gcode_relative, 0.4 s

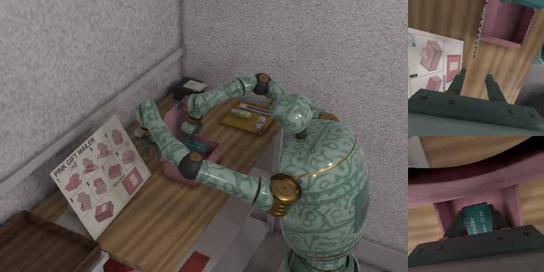R 643 -11 923, 26 0 -96, 0 -100 0, 54. L 674 198 980, 0 -11 -99, -100 0 0, 45. Base. Camera -322 1626 2276, 39 -72 -57, -88 -48 1

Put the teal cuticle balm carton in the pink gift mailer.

T1 G91 G1 X1.9 Y-0.4 Z-16.1 A0.0 B0.0 C0.0 S52.4
